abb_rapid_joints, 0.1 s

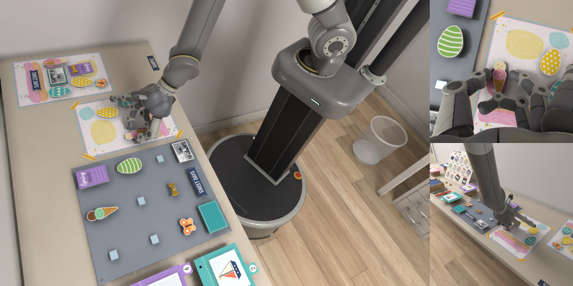R joints 46 42 17 123 -1 -17 73, 579 -259 848, 53 -13 -83, -19 -98 3, 36, tips 0 -33 176, 30 126 155, 0 26 179, -30 -25 119. Torso joints 789. Camera 916 242 1631, -52 -31 -80, -69 70 18
MoveAbsJ [46.2,41.9,16.8,122.8,-0.6,-17.0,73.3], vmax, fine, tool0;
g_MoveTo 35.6;
Set_thumb [0.0,-32.9,176.0];
Set_index [30.3,126.5,155.3];
Set_middle [0.0,25.9,178.5];
Set_ring [-30.3,-25.2,118.8];
Set_torso [788.6];

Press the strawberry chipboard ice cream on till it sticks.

MoveAbsJ [44.8,40.9,15.7,123.1,0.2,-16.7,73.1], vmax, fine, tool0;
g_MoveTo 36.1;
Set_thumb [0.0,-32.8,175.4];
Set_index [30.3,126.4,154.8];
Set_middle [0.0,26.7,178.1];
Set_ring [-30.3,-25.1,118.7];
